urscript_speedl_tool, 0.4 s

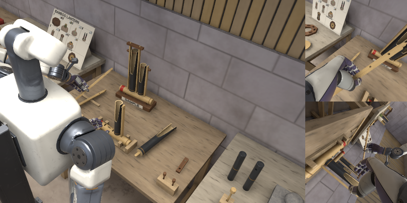R -144 958 889, 78 -1 63, -62 11 77, 47, tips 15 16 124, 21 77 126, 4 78 125, -12 78 122, -27 80 109. L -271 938 1162, 69 72 -8, 21 -30 -93, 12, tips 16 -33 124, 21 -60 126, 3 -60 125, -12 -68 122, -27 -70 109. Base. Camera 1133, 7 65 76, 99 -10 0

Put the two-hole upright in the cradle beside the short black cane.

speedl(in_tool([0.000, 0.000, 0.000, 0.00, 0.00, 0.00]), a=5) # right
rq_move(132) # right
set_thumb([0.000, 0.000, 0.000]) # right
set_index([0.000, 0.000, 0.000]) # right
set_middle([0.000, 0.000, 0.000]) # right
set_ring([0.000, 0.000, 0.000]) # right
set_little([0.000, 0.000, 0.000]) # right
speedl(in_tool([0.057, 0.101, 0.019, -0.40, 0.44, 0.38]), a=5) # left
rq_move(255) # left
set_thumb([0.000, 0.000, 0.000]) # left
set_index([0.000, 0.000, 0.000]) # left
set_middle([0.000, 0.000, 0.000]) # left
set_ring([0.000, 0.000, 0.000]) # left
set_little([0.000, 0.000, 0.000]) # left
set_base([0.000, 0.000, 0.000])
